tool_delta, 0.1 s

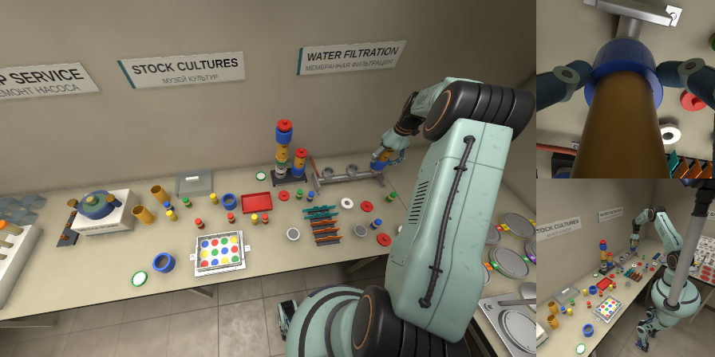R 476 627 551, 0 100 1, -14 1 -99, 53, tips 0 -36 146, 30 16 145, -29 16 146. Base. Head -9 54. Camera 770, 0 81 58, 100 0 0

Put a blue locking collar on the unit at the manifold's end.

R500501500500500514486t500501500i499498500m502499500 B500500500
